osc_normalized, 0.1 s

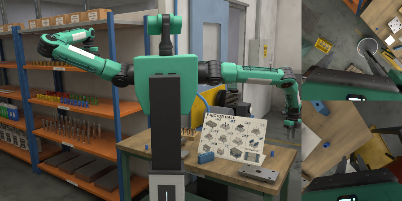R 375 -816 128, 1 1 -100, 50 -87 0, 33. L 298 498 645, 0 0 -100, 0 -100 0, 110. Base. Camera -1338 -63 773, 97 10 -22, 10 -99 -4

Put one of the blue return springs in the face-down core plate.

[0.005, 0.008, 0.004, 0.000, 0.000, 0.000, 0.39, 0.006, 0.011, -0.005, 0.000, 0.000, 0.000, -1.00, 0.000, 0.000, 0.000]
